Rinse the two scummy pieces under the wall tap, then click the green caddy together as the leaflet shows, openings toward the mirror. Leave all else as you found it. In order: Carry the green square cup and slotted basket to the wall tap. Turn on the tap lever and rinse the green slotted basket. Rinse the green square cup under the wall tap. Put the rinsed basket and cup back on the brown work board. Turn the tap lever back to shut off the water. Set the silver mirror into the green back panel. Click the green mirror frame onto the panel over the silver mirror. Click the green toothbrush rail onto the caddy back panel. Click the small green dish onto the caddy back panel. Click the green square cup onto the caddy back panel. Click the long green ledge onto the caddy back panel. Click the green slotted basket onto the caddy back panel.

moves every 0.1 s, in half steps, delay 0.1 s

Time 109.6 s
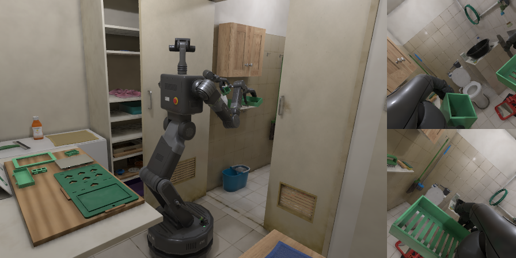C515 R617569745532589533560454565083t516505625i522618617m503589625r487588621l472589609e570596665 L575554783539589523422546456042t515483624i524427625m506425625r490457556l478459551e501591760

B497492449
B497491444
B497490439
B496489434
B496489428
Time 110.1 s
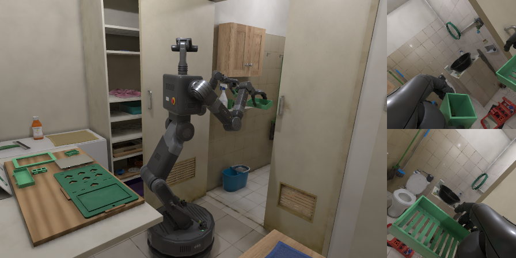C515 R631570711538589525573454551083t516505625i522618617m503589625r487588621l472589609e568596639 L598554757543589514415545474042t515483624i524427625m506425625r490457556l478459551e523591748

B496489425
B495488421
B495487418
B495486415
B495486413
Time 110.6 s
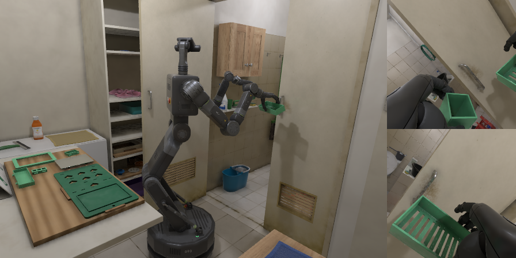C515 R638569662544589514584454529083t516505625i522618617m503589625r487588621l472589609e556596611 L618554716545589502411545499042t515483624i524427625m506425625r490457556l478459551e545591728

B494486413
B494487412
B495487412
B495486411
B495486412
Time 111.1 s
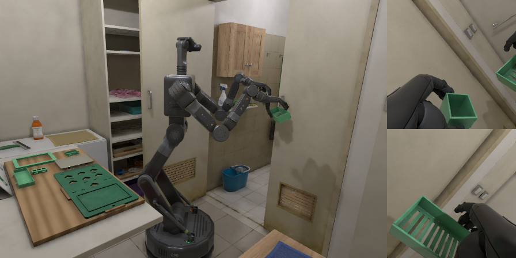C515 R628569607546589499589454501083t516505625i522618617m503589625r487588621l472589609e535596584 L627554664544589487415545527042t515483624i524427625m506425625r490457556l478459551e561591699

B495487415
B495487417
B495487421
B495488423
B496489427
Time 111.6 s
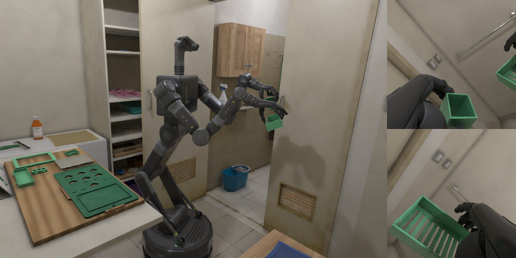C515 R604569561544589486585454474083t516505625i522618617m503589625r487588621l472589609e509596567 L619554615538589475427545551042t515483624i524427625m506425625r490457556l478459551e567591669

B496489430
B496490436
B497491442
B497492447
B498492453
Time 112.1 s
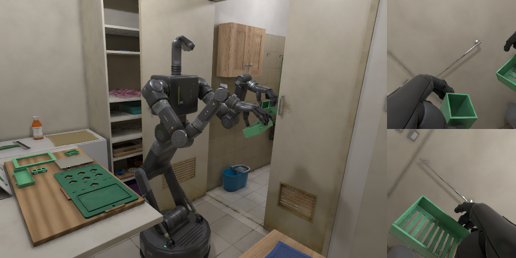C515 R576569530539589476577454455083t516505625i522618617m503589625r487588621l472589609e486596559 L604554580531589467441545567042t515483624i524427625m506425625r490457556l478459551e565591645

B498493459
B498494466
B498496473
B499497480
B500498486
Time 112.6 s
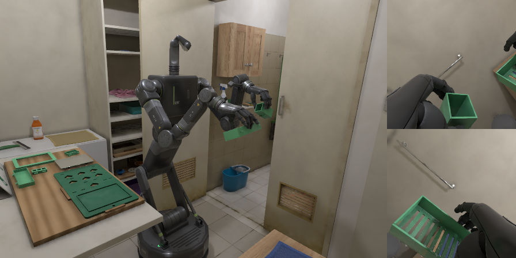C515 R558569517536589471570454445083t516505625i522618617m503589625r487588621l472589609e473596557 L592554563527589463450545574042t515483624i524427625m506425625r490457556l478459551e563591634

hold
B500500496
B501500493
B503499485
B505498477
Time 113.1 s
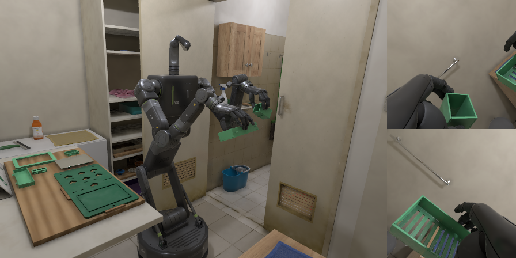C515 R555570515535589470569454444083t516505625i522618617m503589625r487588621l472589609e471596557 L590554559525589462452545575042t515483624i524427625m506425625r490457556l478459551e562591632

B506497469
B507497463
B508497456
B509496450
B510495445
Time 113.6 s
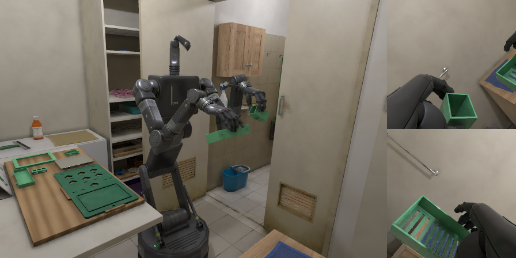C515 R540570503531589466562454436083t516505625i522618617m503589625r487588621l472589609e463596554 L580554543521589460461545580042t515483624i524427625m506425625r490457556l478459551e562591618

B512495440
B513495434
B514494429
B514493425
B515493421
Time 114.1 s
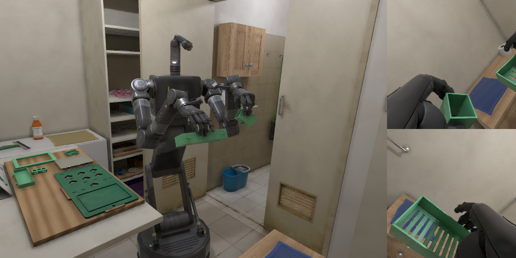C515 R506570483521589460544454423083t516505625i522618617m503589625r487588621l472589609e441596553 L555554513510589456482545587042t515483624i524427625m506425625r490457556l478459551e554591587

B515493418
B515493417
B516493413
B516493412
B517492411
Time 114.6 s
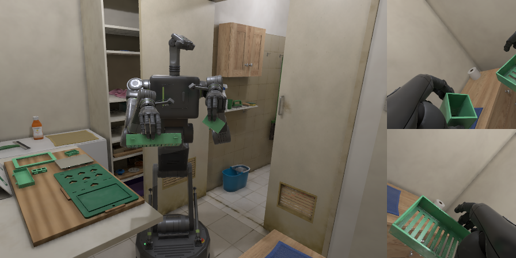C515 R459569473508589455519454413083t516505625i522618617m503589625r487588621l472589609e418596558 L514554486497589455509545589042t515483624i524427625m506425625r490457556l478459551e535591557

B517492413
B517492413
B516492412
B516493414
B515493418
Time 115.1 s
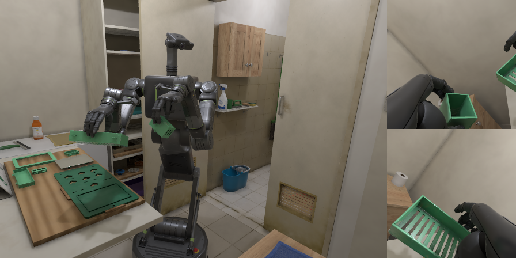C515 R409570477494589455490454412083t516505625i522618617m503589625r487588621l472589609e396596571 L465554472483589458536545581042t515483624i524427625m506425625r490457556l478459551e508591533

B515493419
B514493423
B514494426
B513494431
B512495436
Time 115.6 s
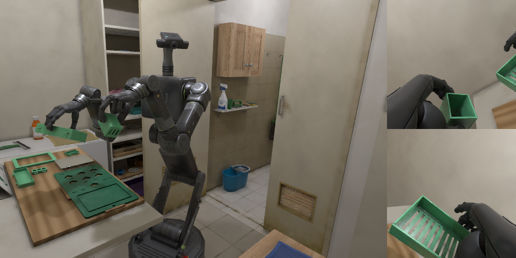C515 R367570493482589458466454418083t516505625i522618617m503589625r487588621l472589609e382596587 L420554473472589465557545568042t515483624i524427625m506425625r490457556l478459551e479591520

B511495441
B510496446
B509496453
B508497460
B507498467
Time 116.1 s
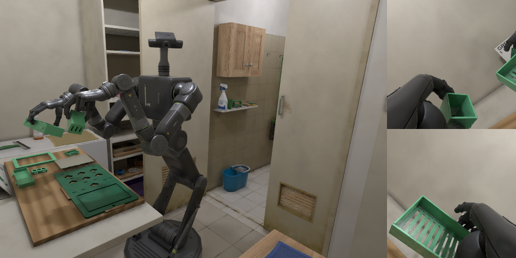C515 R342569512474589462451454426083t516505625i522618617m503589625r487588621l472589609e375596600 L390554481465589471570545555042t515483624i524427625m506425625r490457556l478459551e457591516

B505498473
B504498480
B502499487
hold
hold
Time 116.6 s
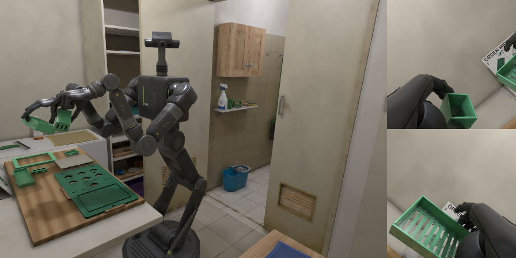C515 R333570520471589465445454430083t516505625i522618617m503589625r487588621l472589609e373596604 L378554486463589474574545550042t515483624i524427625m506425625r490457556l478459551e450591515

hold
hold
hold
hold
hold
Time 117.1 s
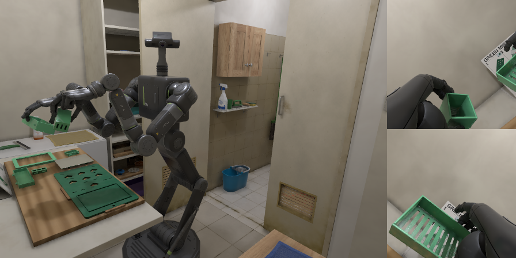C515 R333569520471589465445454430083t516505625i522618617m503589625r487588621l472589609e373596604 L379554486463589474574545550042t515483624i524427625m506425625r490457556l478459551e450591515

hold
R509510486504502496500e492492498 L506508490504492506500t504461487i498517496e518510495
R517526469508502492500e484484495 L511520478511482514500e536520489
R526546447513504485500e474470489 L517536461517470523500e555532486
R532558435517506481500e469458481 L520544451521462529500e566536487
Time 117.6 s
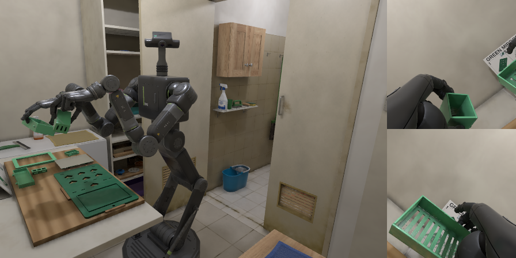C515 R335573517474591468443458429083t516505625i522618617m503589625r487588621l472589609e371594603 L379557483460588475567547557042t516483624i524426625m506425625r490457556l478459551e456594514

R535566423521506479500e471446469 L522552445523458533500e574534487
R535570421521508479500e480442459 L522556443525456535500e566534499
R537572421521508477500e506448442 L522558441525454535500e554534510
R537570423521508477500e519450433 L522556443525454535500e539532521
R537564429519504479500e522446435 L522556443525454535500e525532529
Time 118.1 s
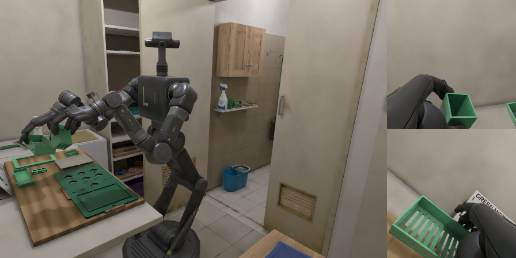C515 R343590499489598486433482428083t516505625i522618617m503589625r487588621l472589609e369581592 L384570470446580474529546584042t516483624i524426625m506425625r490457556l478459551e470602514

R530554439515504483500e514442445 L522556443525454535500e521524523
R522540455512504488500e510446458 L520556443525454535500e513520524
R515528467508504492500e509456466 L518556445525452535500e513512514
R509514484504502496500e505474480 L518558447525454537500e508508508
L518554447525454535500e504502502
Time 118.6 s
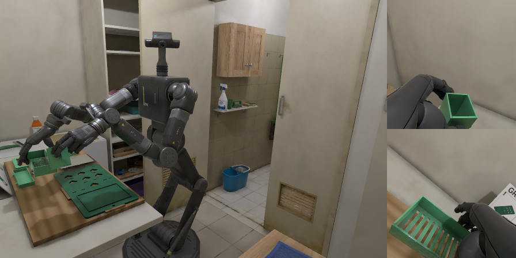C515 R350602486500600498429499429083t516505625i522618617m503589625r487588621l472589609e371570582 L388583455435568467482529594042t516483624i524426625m506425625r490457556l478459551e474607519

L516550451523458531500e496500504
L514540459521464527500e496496496
L511532470515472521500e496496496
L509522478511480516500
L504510490506490508500
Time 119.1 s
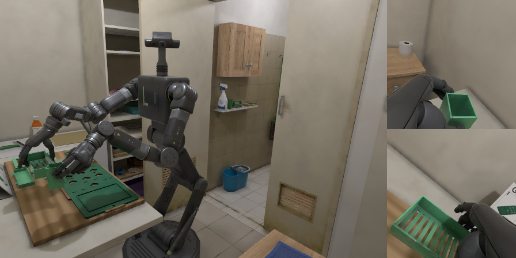C515 R350602486500600498429499429083t516505625i522618617m503589625r487588621l472589609e371570582 L392594444431559458452507588042t516483624i524426625m506425625r490457556l478459551e474607519

R500496504
L500496504500498500500
L500496504
hold
hold
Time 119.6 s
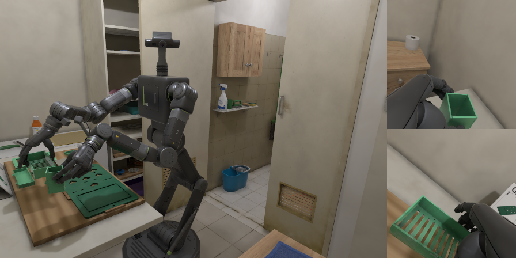C515 R350602486500600498429499429083t516505625i522618617m503589625r487588621l472589609e371570582 L392595443431558456448503585042t516483624i524426625m506425625r490457556l478459551e473607520

Lt502462487
hold
R500496502 L500494504
hold
hold
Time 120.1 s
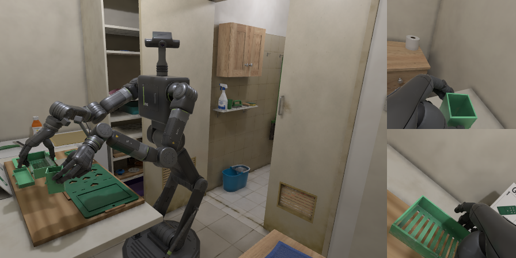C515 R350602486500600498429499429083t516505625i522618617m503589625r487588621l472589609e371570582 L392595443431558456448503585042t515483624i524426625m506425625r490457556l478459551e473607519

R500496504
hold
hold
R498516504e496502504 L498516504
R496536504500500498500e492502508 L496536502
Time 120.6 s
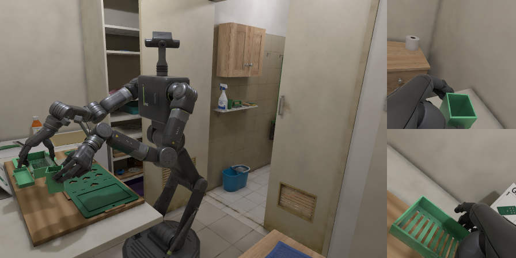C515 R350602486500600498429499429083t516505625i522618617m503589625r487588621l472589609e371570583 L392595443431558456448503585042t515483624i524426625m506425625r490457556l478459551e473607520

R494560506500498498500e488506512 L492562502500502500500e520508503
R494574504498498498500e490506512 L490576500500502502500e522506503
R494588506e492506510 L490588500e524506501
R494588504498500498500e498506506 L490588500500502502500e514508507
R494576506e502504500 L494578502e508508510
